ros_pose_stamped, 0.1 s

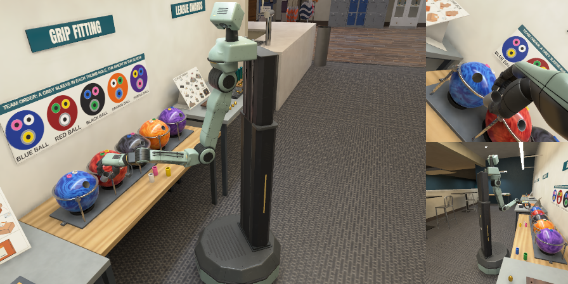R 723 -23 210, 39 -37 -84, 77 -36 52, 30, tips 19 30 149, 31 78 150, 8 80 150, -13 51 67. Base. Camera 552 1426 1100, -24 -85 -48, -96 29 -4
pose: {position: {x: 0.7226, y: -0.0233, z: 0.2099}, orientation: {x: 0.822, y: 0.495, z: 0.075, w: 0.272}}
gripper: {position: 0.0302}
thumb: {thumb_x: 0.0191, thumb_y: 0.0297, thumb_z: 0.1485}
index: {index_x: 0.0308, index_y: 0.0783, index_z: 0.1496}
middle: {middle_x: 0.0081, middle_y: 0.0798, middle_z: 0.1495}
ring: {ring_x: -0.0133, ring_y: 0.0515, ring_z: 0.0669}
base: {forward: 0.0000, left: 0.0000, turn_left: 0.000}

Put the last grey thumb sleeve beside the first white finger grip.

pose: {position: {x: 0.7628, y: 0.0059, z: 0.2205}, orientation: {x: 0.811, y: 0.491, z: 0.089, w: 0.304}}
gripper: {position: 0.0155}
thumb: {thumb_x: 0.0205, thumb_y: 0.0423, thumb_z: 0.1459}
index: {index_x: 0.0298, index_y: 0.0716, index_z: 0.1478}
middle: {middle_x: 0.0077, middle_y: 0.0745, middle_z: 0.1477}
